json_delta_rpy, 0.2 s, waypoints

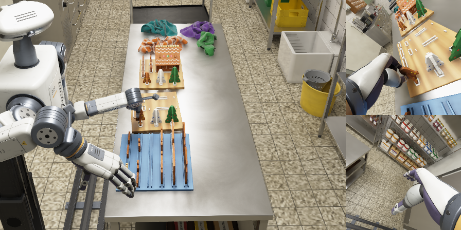R 365 -507 1430, 0 0 -100, 100 0 0, 96, tips 15 -12 123, 21 106 124, 4 106 125, -13 107 122, -28 104 102. L 365 480 928, 1 8 -100, 14 -99 -8, 0, tips 15 -39 124, 16 -57 125, 7 -45 63, -10 -43 56, -21 -39 52. Base. Camera 511 -1254 2189, 1 81 -59, 100 -1 1

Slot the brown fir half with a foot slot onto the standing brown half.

{"right": {"position": {"x": -0.1, "y": -0.2, "z": 0.3}}, "left": {"position": {"x": 0.0, "y": 0.0, "z": -6.0}, "rotation": {"roll": -0.4, "pitch": 0.0, "yaw": -0.4}, "grip": 0.01, "thumb": {"thumb_x": 1.1, "thumb_y": -9.1, "thumb_z": -2.6}, "index": {"index_x": 1.0, "index_y": 10.6, "index_z": -3.8}, "middle": {"middle_x": -0.1, "middle_y": -0.1, "middle_z": 0.5}, "ring": {"ring_x": -0.2, "ring_y": -0.2, "ring_z": -0.5}, "little": {"little_x": 0.7, "little_y": 0.1, "little_z": 0.4}}}
